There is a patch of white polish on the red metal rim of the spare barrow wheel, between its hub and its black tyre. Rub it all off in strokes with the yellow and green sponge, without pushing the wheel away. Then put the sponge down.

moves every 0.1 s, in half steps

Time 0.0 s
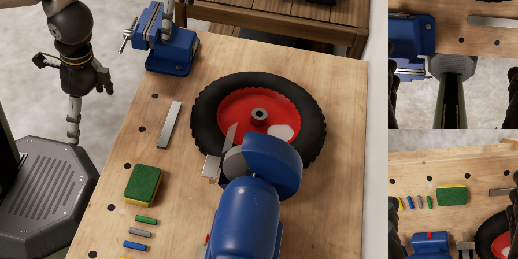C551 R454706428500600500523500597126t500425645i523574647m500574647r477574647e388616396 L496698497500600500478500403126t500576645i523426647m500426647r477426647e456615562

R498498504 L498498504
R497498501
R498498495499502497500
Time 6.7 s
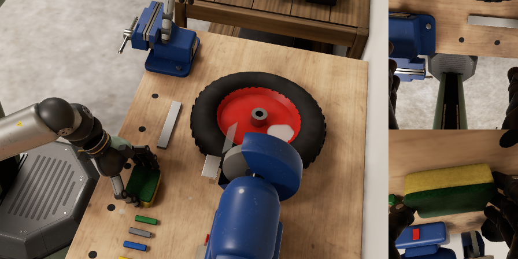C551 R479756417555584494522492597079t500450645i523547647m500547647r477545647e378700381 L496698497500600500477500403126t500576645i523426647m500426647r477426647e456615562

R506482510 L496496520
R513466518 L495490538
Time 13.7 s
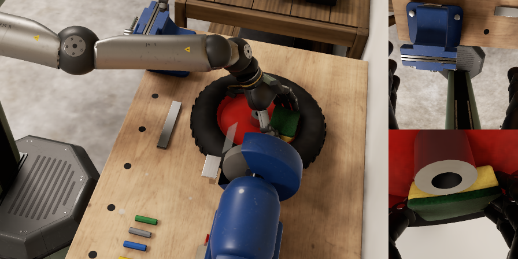C551 R563748458556582484542489590080t500452645i523551647m500549646r477546647e447685451 L494693519500600500478500403126t500576645i523426647m500426647r477426647e452608582

R469500465502584492500i500493499
R465500468504576493500
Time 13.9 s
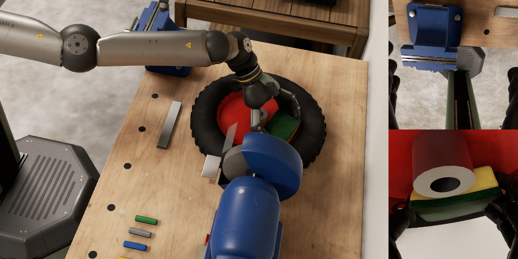C551 R560748454550580468567487573079t500453645i523549646m500549646r477546647e447686454 L494693519500600499477499403126t500576645i523426647m500426647r477426647e452608582

R469498477503558495500i500495500
R479498489502534496500 L496498500
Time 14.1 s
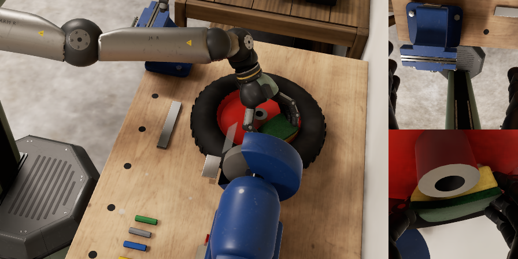C551 R558748451544580459582484556078t500453645i523548646m500549646r477546647e447686458 L494693518500600500477500403126t500576645i523426647m500426647r477426647e452608582

R491498495500508500500t500503500e500504509
R500500500496484503500t500504500e498510490
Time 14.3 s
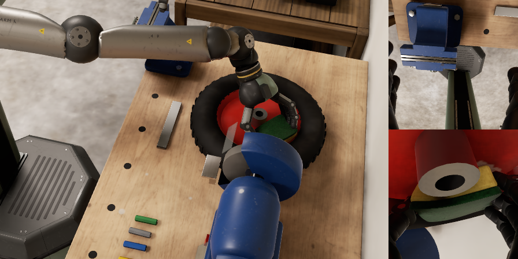C551 R557748451542580457584484553078t500453645i523548646m500549646r477546647e447686459 L494693519500600499477500403126t500576645i523426647m500426647r477426647e452608582

R511498506495458504500
R519498515496438507500t500504500 L497498496
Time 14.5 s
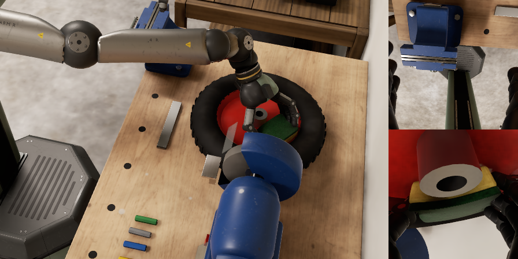C551 R559748452546580462575487564078t500453645i523547646m500548646r477545647e447687456 L494693519500600499477500403126t500576645i523426647m500426647r477426647e452608582

R521498525496422507500t500502500
R520500535497416505500t500502500i500497500
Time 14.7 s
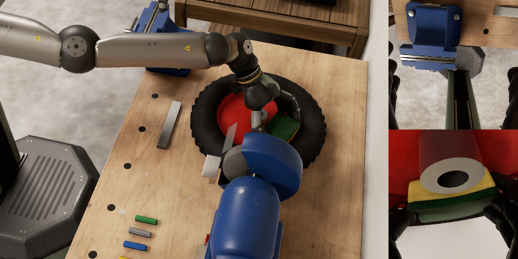C551 R562748454553581475554490583077t500452645i523546646m500547647r477544647e446687452 L494693518500600500477500403126t500576645i523426647m500426647r477426647e452608582

R512500536498420504500t500502500i500496501
R506500535498426504500
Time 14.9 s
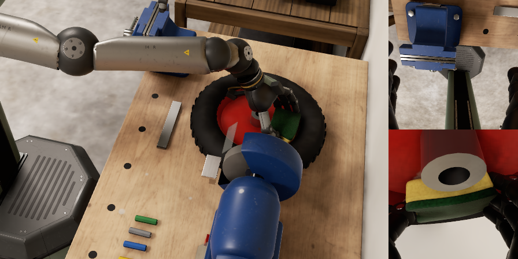C551 R564748458557582491527491596078t500451644i523543646m500547647r477544647e447685450 L494693518500600500477500403126t500576645i523426647m500426647r477426647e452608582

R503502529499444502500i500498502e509464534
R497500523500462500500i500501502e505474528
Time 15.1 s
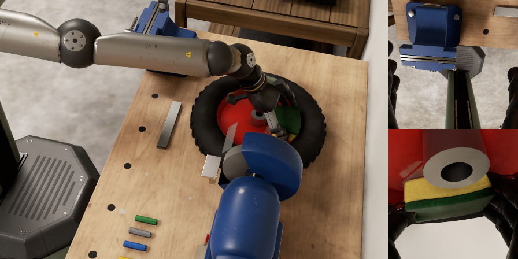C551 R565747461557582503507492599078t500450644i523541647m500546647r477544647e448681453 L494693518500600500478500403126t500576645i523426647m500426647r477426647e452608582

R492490519500478500500i500504501e502488510
R492476511i500508500e499494497
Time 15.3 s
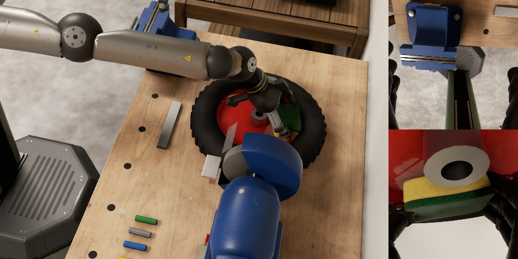C551 R565747462557582508498492600078t500450644i523544648m500546647r477544647e448679454 L494693518500600500477500403126t500576645i523426647m500426647r477426647e452609582

R493452505i500504499
R491432500i500500499
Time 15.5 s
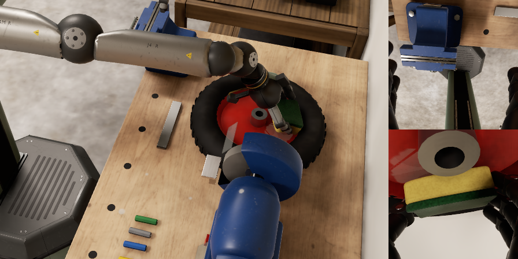C551 R566743463556582509497492600079t500450644i523548648m500546647r477544647e448679452 L494693518500600500478500403126t500576645i523426647m500426647r477426647e452609582

R476432489i500497499e496488457
R456446481i500496499e488506425 L496498500
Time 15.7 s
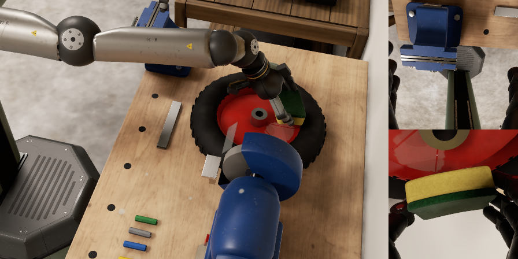C551 R564735463557582508497492600079t500451644i523548647m500547647r477544647e447678447 L494693519500600499478499403126t500576645i523426647m500426647r477426647e452608582

R443464472e480526419
R435482465e473538420
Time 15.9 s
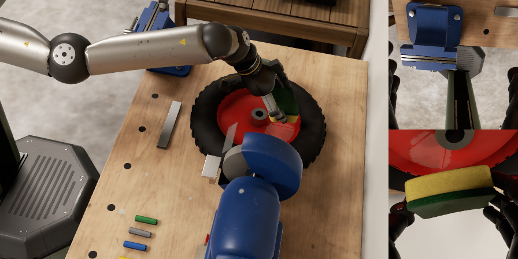C551 R560732461557582508497492600079t500451644i523547647m500547647r477544647e445681437 L494693519500600499477499403126t500576645i523426647m500426647r477426647e452608582

R432492461i500497500e469538427
R435498465
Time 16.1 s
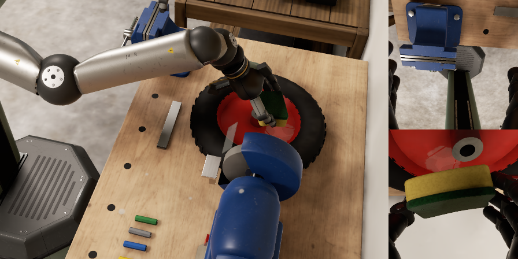C551 R553730457557582508497492600079t500451644i523547646m500547647r477544647e441686427 L494693518500600500477500403126t500576645i523426647m500426647r477426647e452609582

R447496472
R459498478
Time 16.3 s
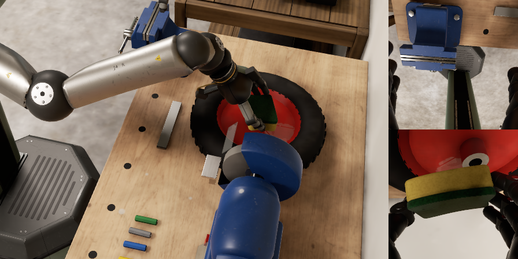C551 R545730452557582508497492600079t500451644i523547646m500547647r477544647e437689421 L494693518500600500477500403126t500576645i523426647m500426647r477426647e452608582

R471498487
R485498494499500502500
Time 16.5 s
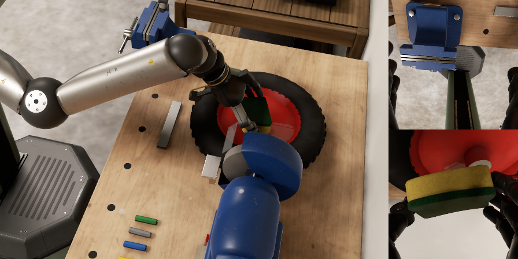C551 R543730451557582508497492600079t500451644i523547646m500547647r477544647e435691419 L494693518500600500477500403126t500576645i523426647m500426647r477426647e452608582

hold
hold
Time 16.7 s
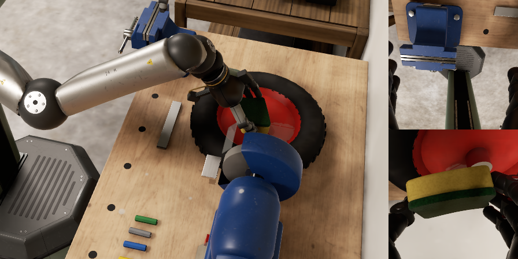C551 R542730450556582508497492600079t500451644i523547646m500547647r477544647e435691419 L494693518500600500477500403126t500576645i523426647m500426647r477426647e452608582

hold
hold
